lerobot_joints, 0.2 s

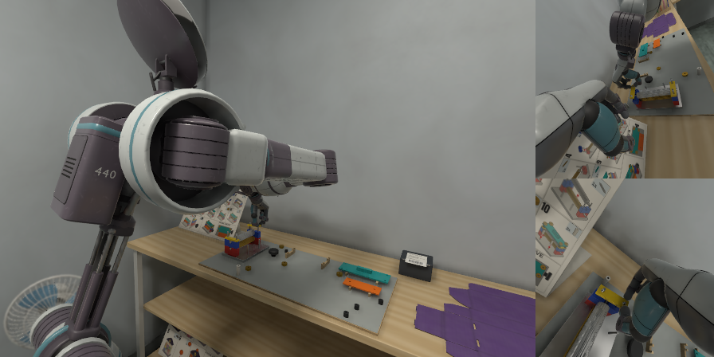R joints 103 1 -104 83 -128 73 -100, 707 248 117, -7 -12 -99, 98 18 -9, 5, tips 25 38 134, 27 73 135, 9 55 78. L joints 69 86 -55 107 107 -55 -36, 592 465 246, 0 1 -100, -65 76 0, 40, tips 22 -28 153, 30 -88 155, 6 -88 154. Torso joints 510. Camera -242 -659 550, 73 67 -14, 68 -73 4
{"right_j1.pos": 102.9, "right_j2.pos": 1.1, "right_j3.pos": -103.8, "right_j4.pos": 82.5, "right_j5.pos": -127.7, "right_j6.pos": 73.1, "right_j7.pos": -100.4, "right_grip.pos": 5, "right_thumb_x.pos": 24.7, "right_thumb_y.pos": 38.1, "right_thumb_z.pos": 134.0, "right_index_x.pos": 26.8, "right_index_y.pos": 72.6, "right_index_z.pos": 135.4, "right_middle_x.pos": 8.6, "right_middle_y.pos": 55.5, "right_middle_z.pos": 78.4, "left_j1.pos": 68.9, "left_j2.pos": 86.2, "left_j3.pos": -54.6, "left_j4.pos": 107.4, "left_j5.pos": 107.0, "left_j6.pos": -55.0, "left_j7.pos": -36.4, "left_grip.pos": 33, "left_thumb_x.pos": 21.5, "left_thumb_y.pos": -28.1, "left_thumb_z.pos": 153.0, "left_index_x.pos": 30.3, "left_index_y.pos": -88.1, "left_index_z.pos": 154.8, "left_middle_x.pos": 5.7, "left_middle_y.pos": -88.4, "left_middle_z.pos": 154.5, "t1.pos": 510.3}

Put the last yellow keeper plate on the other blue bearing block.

{"right_j1.pos": 102.5, "right_j2.pos": 1.5, "right_j3.pos": -103.7, "right_j4.pos": 82.7, "right_j5.pos": -128.1, "right_j6.pos": 72.5, "right_j7.pos": -99.7, "right_grip.pos": 0, "right_thumb_x.pos": 25.5, "right_thumb_y.pos": 50.7, "right_thumb_z.pos": 128.2, "right_index_x.pos": 28.7, "right_index_y.pos": 60.6, "right_index_z.pos": 128.8, "right_middle_x.pos": 8.6, "right_middle_y.pos": 55.5, "right_middle_z.pos": 78.3, "left_j1.pos": 69.0, "left_j2.pos": 86.2, "left_j3.pos": -54.6, "left_j4.pos": 107.4, "left_j5.pos": 107.0, "left_j6.pos": -55.0, "left_j7.pos": -36.3, "left_grip.pos": 34, "left_thumb_x.pos": 21.7, "left_thumb_y.pos": -28.1, "left_thumb_z.pos": 153.0, "left_index_x.pos": 30.3, "left_index_y.pos": -88.1, "left_index_z.pos": 154.8, "left_middle_x.pos": 5.8, "left_middle_y.pos": -88.4, "left_middle_z.pos": 153.8, "t1.pos": 510.3}
